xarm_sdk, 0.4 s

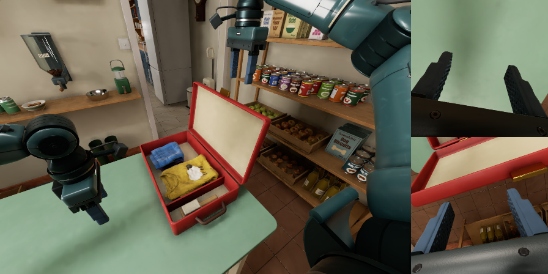R 495 -342 401, 0 0 -100, 100 0 0, 65. L 408 99 165, 0 0 -100, -100 -8 0, 64. Base. Head -26 35. Camera 108 -38 521, 73 -35 -58, -43 -90 0
right.set_servo_cartesian([495.1, -341.8, 401.1, 179.9, -0.1, 89.8])
right.set_gripper_position(499)
left.set_servo_cartesian([407.6, 99.0, 165.0, -180.0, 0.1, -85.4])
left.set_gripper_position(494)
base.move(0.0, 0.0, 0.0)
head.move(-25.8, 35.5)

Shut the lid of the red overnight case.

right.set_servo_cartesian([495.1, -341.7, 401.4, 179.9, -0.1, 89.6])
left.set_servo_cartesian([411.1, 161.2, 167.6, -180.2, 0.7, -85.5])
left.set_gripper_position(517)
base.move(0.0, 0.1, 0.0)
head.move(-25.6, 35.5)
